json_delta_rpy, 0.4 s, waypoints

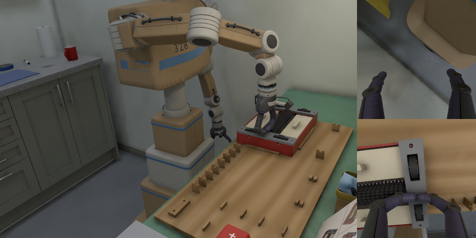R 462 -131 889, 0 0 -100, -21 -98 0, 3, tips 0 -10 129, 0 9 130. L 47 333 463, 9 0 -100, -76 -65 -6, 126, tips 0 75 146, 0 -74 147. Base. Camera 754 -1030 1409, -53 73 -43, 83 55 -9

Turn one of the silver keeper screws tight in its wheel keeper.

{"right": {"position": {"x": 0.2, "y": -0.5, "z": -1.4}, "rotation": {"roll": 0.1, "pitch": 0.1, "yaw": -50.0}, "grip": 0.00, "thumb": {"thumb_x": 0.0, "thumb_y": 6.9, "thumb_z": -4.0}, "index": {"index_x": 0.0, "index_y": -10.1, "index_z": -6.1}}, "left": {"position": {"x": 0.1, "y": 0.1, "z": 0.0}, "thumb": {"thumb_x": 0.0, "thumb_y": 0.1, "thumb_z": 0.0}, "index": {"index_x": 0.0, "index_y": -0.1, "index_z": 0.0}}, "base": {"forward": 0.1, "left": 0.0, "turn_left": 0.0}}
